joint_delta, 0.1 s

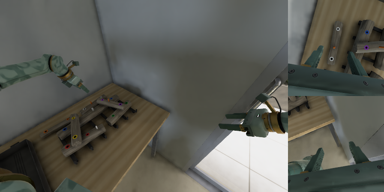R joints 105 64 -114 107 -77 38 -43, 521 -217 193, 34 61 -71, 87 -49 0, 66. L joints 99 78 -101 76 -102 73 -37, 511 565 174, 34 -7 -94, -22 -98 -1, 64. Torso joints 333. Base. Head 20 41. Camera 147 28 577, 71 25 -66, 34 -94 0

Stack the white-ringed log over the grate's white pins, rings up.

L457490496489526445512500 E499500
